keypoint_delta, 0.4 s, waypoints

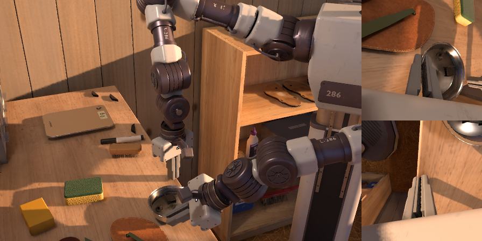R -18 664 870, 1 100 -2, -74 -1 -68, 3. L -28 643 683, -71 67 19, -5 -32 95, 6. Camera 1543, 0 48 88, 100 0 0

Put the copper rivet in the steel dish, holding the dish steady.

R500454456511498475521497478 L500500501501502494500499504
